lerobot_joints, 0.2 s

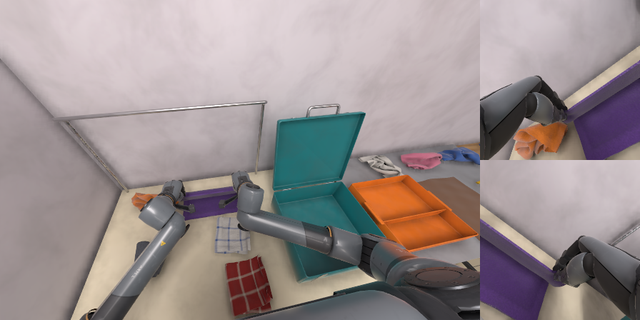R joints 18 36 -56 113 -15 -69 72, 534 -73 103, 26 0 -96, 96 1 26, 0, tips 15 40 124, 24 52 125, 6 52 126, -13 48 121. L joints -2 28 -33 117 -14 -59 48, 533 162 103, 27 0 -96, -96 -1 -27, 0, tips 16 -39 125, 24 -52 125, 6 -51 125, -13 -48 121. Torso joints 724. Base. Head -10 45. Camera 131 -14 681, 70 -12 -71, -17 -98 0
{"right_j1.pos": 17.7, "right_j2.pos": 36.5, "right_j3.pos": -56.2, "right_j4.pos": 113.4, "right_j5.pos": -14.6, "right_j6.pos": -69.1, "right_j7.pos": 71.9, "right_grip.pos": 0, "right_thumb_x.pos": 14.8, "right_thumb_y.pos": 39.9, "right_thumb_z.pos": 123.9, "right_index_x.pos": 23.9, "right_index_y.pos": 51.6, "right_index_z.pos": 124.6, "right_middle_x.pos": 5.6, "right_middle_y.pos": 52.1, "right_middle_z.pos": 126.3, "right_ring_x.pos": -12.6, "right_ring_y.pos": 47.6, "right_ring_z.pos": 121.3, "left_j1.pos": -2.4, "left_j2.pos": 28.0, "left_j3.pos": -32.7, "left_j4.pos": 117.2, "left_j5.pos": -14.1, "left_j6.pos": -59.3, "left_j7.pos": 47.6, "left_grip.pos": 0, "left_thumb_x.pos": 16.4, "left_thumb_y.pos": -39.5, "left_thumb_z.pos": 124.7, "left_index_x.pos": 23.9, "left_index_y.pos": -51.8, "left_index_z.pos": 125.4, "left_middle_x.pos": 5.6, "left_middle_y.pos": -51.0, "left_middle_z.pos": 125.2, "left_ring_x.pos": -12.6, "left_ring_y.pos": -47.5, "left_ring_z.pos": 121.0, "t1.pos": 724.2, "forward.pos": 0.0, "left.pos": 0.0, "turn_left.pos": 0.0, "pan.pos": -9.9, "tilt.pos": 45.1}

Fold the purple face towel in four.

{"right_j1.pos": 14.4, "right_j2.pos": 36.9, "right_j3.pos": -58.1, "right_j4.pos": 112.9, "right_j5.pos": -20.7, "right_j6.pos": -66.6, "right_j7.pos": 75.4, "right_grip.pos": 0, "right_thumb_x.pos": 19.2, "right_thumb_y.pos": 61.3, "right_thumb_z.pos": 115.6, "right_index_x.pos": 23.0, "right_index_y.pos": 41.0, "right_index_z.pos": 120.1, "right_middle_x.pos": 5.6, "right_middle_y.pos": 43.4, "right_middle_z.pos": 121.8, "right_ring_x.pos": -12.1, "right_ring_y.pos": 47.6, "right_ring_z.pos": 121.3, "left_j1.pos": -6.9, "left_j2.pos": 27.8, "left_j3.pos": -33.7, "left_j4.pos": 116.8, "left_j5.pos": -19.9, "left_j6.pos": -54.4, "left_j7.pos": 50.2, "left_grip.pos": 0, "left_thumb_x.pos": 19.4, "left_thumb_y.pos": -62.4, "left_thumb_z.pos": 116.0, "left_index_x.pos": 22.8, "left_index_y.pos": -37.4, "left_index_z.pos": 120.1, "left_middle_x.pos": 5.6, "left_middle_y.pos": -44.2, "left_middle_z.pos": 122.1, "left_ring_x.pos": -13.1, "left_ring_y.pos": -48.1, "left_ring_z.pos": 121.0, "t1.pos": 724.6, "forward.pos": -0.1, "left.pos": 0.0, "turn_left.pos": 0.0, "pan.pos": -9.9, "tilt.pos": 45.1}
